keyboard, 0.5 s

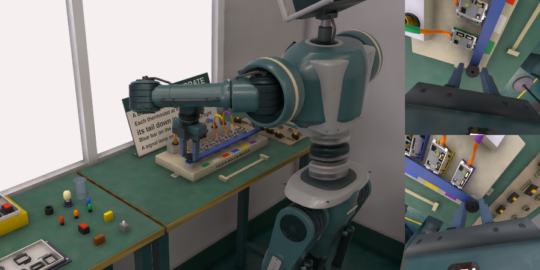R 206 775 1774, 0 100 0, -5 0 100, 29. L -43 776 1520, 0 100 0, 78 0 -62, 40. Base. Camera 849, 0 42 91, 100 0 0

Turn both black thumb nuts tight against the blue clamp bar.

R> x6 L> w1 x17
